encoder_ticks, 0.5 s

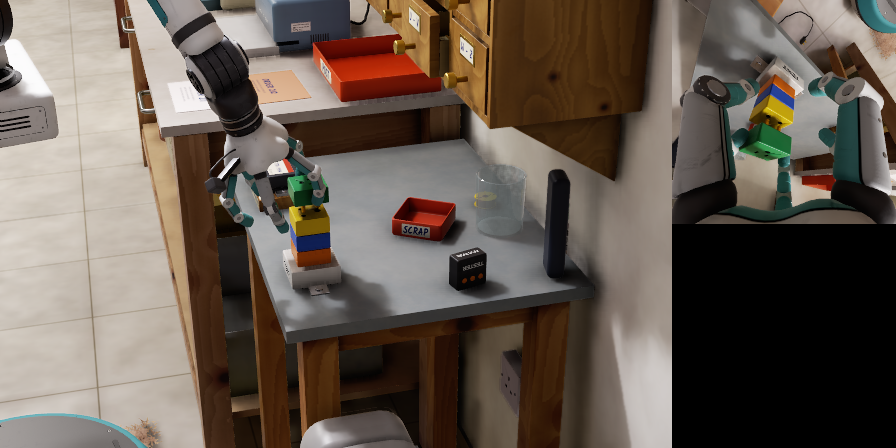R joints 53 30 113 37 35 -152, 438 -365 140, 35 10 -93, 33 92 22, 98, tips 0 -57 147, 54 -17 147, 33 46 146, -34 46 146, -55 -18 147. Torso joints 723. Base. Camera -78 -1810 872, 35 82 -45, 92 -40 -3
2655,2384,3336,2468,2443,320,98,0,-57,147,54,-17,147,33,46,146,-34,46,146,-55,-18,147,723,0,0,2048

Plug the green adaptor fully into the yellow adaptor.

2656,2401,3333,2480,2435,311,96,0,-57,147,54,-17,147,34,46,146,-35,42,147,-52,-14,147,723,0,0,2048
